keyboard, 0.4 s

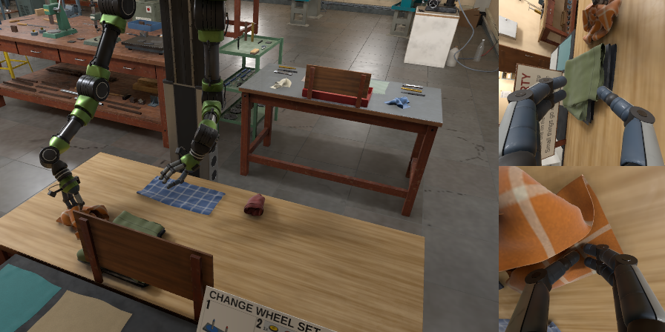R -678 1015 1256, 10 99 -6, -85 12 52, 5, tips 0 -12 146, 12 10 146, -12 10 146. L -290 851 1231, -72 47 -51, 20 84 50, 45, tips 0 31 145, 12 -30 146, -12 -30 147. Base. Camera 1832, 2 53 85, 100 -3 0

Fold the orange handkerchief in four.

R> a17 f1 w20 z2 middle 0 1 0 L> x1
